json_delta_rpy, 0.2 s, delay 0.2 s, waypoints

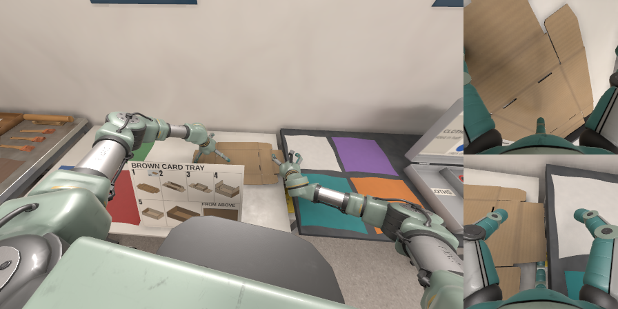R 628 -153 870, 87 7 -49, -11 -94 -33, 118, tips 0 -66 147, 57 33 147, -60 35 146. L 640 240 830, 35 -9 -93, 93 19 33, 142, tips 0 109 127, 96 -55 128, -95 -55 129. Base. Head 12 50. Camera 100 15 1505, 63 13 -77, 21 -98 0

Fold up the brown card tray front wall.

{"right": {"position": {"x": -2.9, "y": -1.1, "z": 6.7}, "rotation": {"roll": 1.0, "pitch": -2.3, "yaw": 0.0}, "grip": 0.81, "thumb": {"thumb_x": 0.0, "thumb_y": -0.6, "thumb_z": 0.0}, "index": {"index_x": 0.5, "index_y": 0.0, "index_z": 0.2}, "middle": {"middle_x": 5.3, "middle_y": -3.2, "middle_z": 1.2}}, "left": {"position": {"x": 0.9, "y": -0.7, "z": -7.3}, "rotation": {"roll": -2.5, "pitch": -1.9, "yaw": -0.3}, "thumb": {"thumb_x": 0.0, "thumb_y": 0.9, "thumb_z": -0.2}, "index": {"index_x": -8.7, "index_y": 3.7, "index_z": 6.7}, "middle": {"middle_x": -0.8, "middle_y": -0.3, "middle_z": -0.8}}, "base": {"forward": 0.1, "left": 0.1, "turn_left": 0.0}, "head": {"pan": -0.1, "tilt": 0.0}}
